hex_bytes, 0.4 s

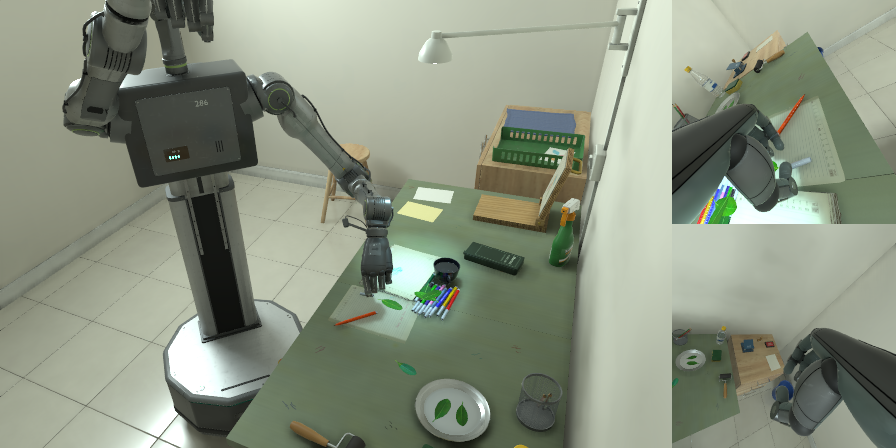R -216 161 817, 0 100 0, 35 0 -94, 10, tips 21 35 128, 21 76 130, 7 51 88, -12 48 79, -26 47 70. L 57 959 1152, 1 100 0, 12 0 99, 11, tips 21 -36 128, 21 -76 130, 7 -52 88, -12 -48 78, -25 -46 71. Camera 1738, -3 53 85, 100 5 0

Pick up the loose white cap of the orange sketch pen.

800800800800800800E858008008008008008008008008008008008008008008007E38A281D707808918E7B800800800800800800800800800800800800800800800
